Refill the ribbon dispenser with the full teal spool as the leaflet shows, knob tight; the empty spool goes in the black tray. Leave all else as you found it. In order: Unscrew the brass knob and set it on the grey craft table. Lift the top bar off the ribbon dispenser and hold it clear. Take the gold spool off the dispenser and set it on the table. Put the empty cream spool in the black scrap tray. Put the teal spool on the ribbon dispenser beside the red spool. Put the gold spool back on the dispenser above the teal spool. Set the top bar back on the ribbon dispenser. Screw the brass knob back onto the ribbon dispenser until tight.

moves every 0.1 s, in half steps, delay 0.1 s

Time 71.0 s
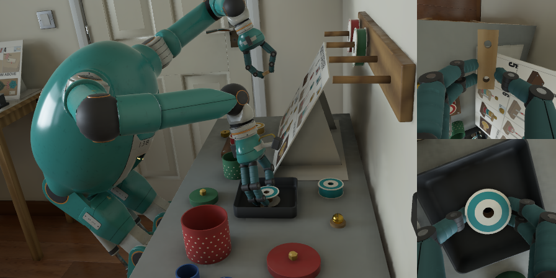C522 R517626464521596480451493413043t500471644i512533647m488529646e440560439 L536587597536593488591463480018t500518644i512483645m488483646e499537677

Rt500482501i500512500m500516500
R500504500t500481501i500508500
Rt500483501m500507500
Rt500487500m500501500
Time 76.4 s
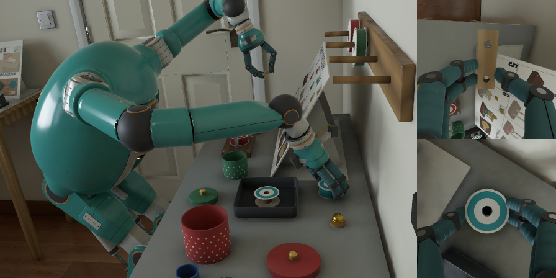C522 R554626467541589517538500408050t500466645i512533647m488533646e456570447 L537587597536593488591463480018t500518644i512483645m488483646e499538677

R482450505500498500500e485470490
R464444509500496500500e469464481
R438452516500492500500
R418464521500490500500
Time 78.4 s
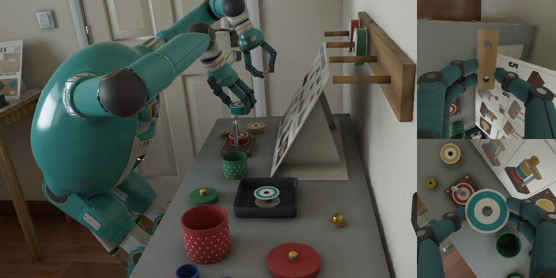C522 R508589533532589532571499429050t500466645i512533647m488533646e457550450 L537587597536593489591463480018t500518644i512483645m488483646e499538677

R490506571503490499500
R494534544
R496542519500498500500
R499534504
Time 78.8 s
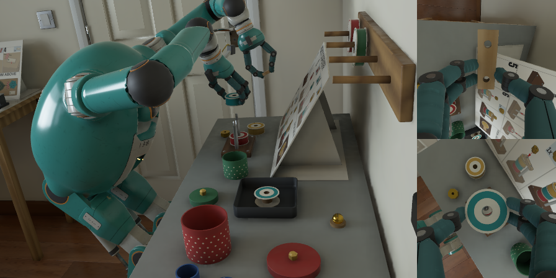C522 R505592546531589534575500433050t500466645i512533647m488533646e465552456 L537587597536593488591463480018t500518644i512483645m488483646e499538677

R500520500
hold
hold
hold
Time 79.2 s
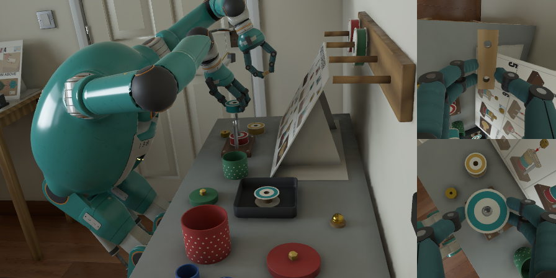C522 R505595546531589534575499434050t500466645i512533647m488533646e465553456 L537587597536593488591463480018t500518644i512483645m488483646e499538677

R502510501
R502520501
R502528501e501508498
R502530501
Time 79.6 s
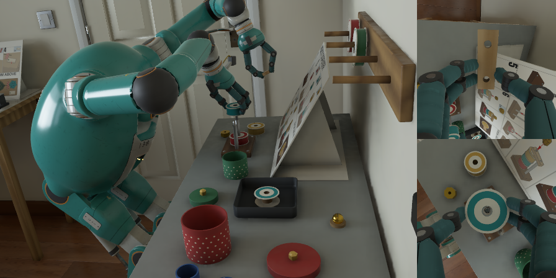C522 R506599546531589534575499434050t500466645i512533647m488533646e465555456 L537587597536593488591463480018t500518644i512483645m488483646e499538677

R500528500
R498526499
R500512500
hold
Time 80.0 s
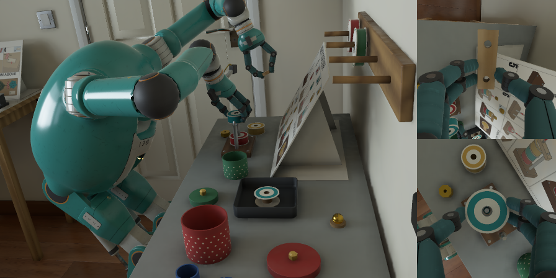C522 R506604546531589534575499434050t500466645i512533647m488533646e465557455 L537587597536593488591463480018t500518644i512483645m488483646e499537677

R500500500
hold
R500502500
R500514500
R500530500
R500542500
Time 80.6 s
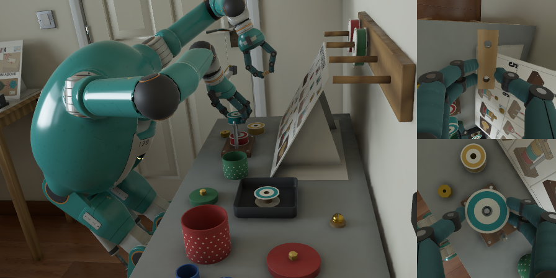C522 R506606546531589534575499434050t500466645i512533647m488533646e466559455 L537587597536593488591463480018t500518644i512483645m488483646e499537677

R500546500
R500538500
R500526500
R500512500
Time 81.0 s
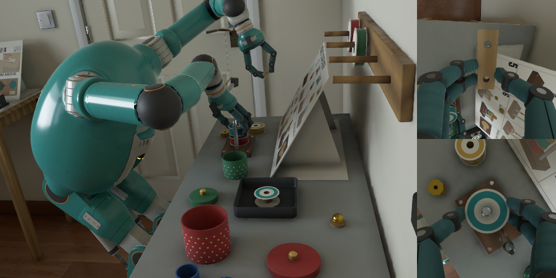C522 R506615547531589534575499434050t500466645i512533647m488533646e466564455 L537587597536593488591463480018t500518644i512483645m488483646e499537677

R500504500
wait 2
Rt500508499i500493499m500494500
Rt500499500i500499500m500499500
Rt500499500i500501500m500501500
Rt500498500i500503500m500503500
Rt500497500i500504500m500504500
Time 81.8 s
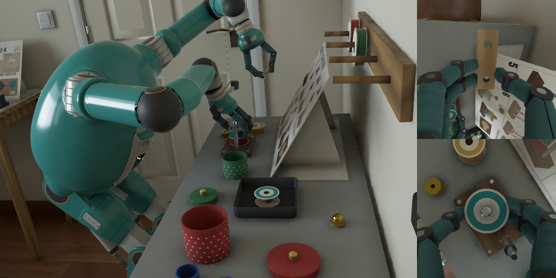C522 R506616546531589534575499434054t500463645i512535647m488535647e466564455 L537587597536593488591463480018t500518644i512483645m488483646e499537677

Rt500492500i500508500m500508500
Rt500492500i500508500m500508500
hold
hold
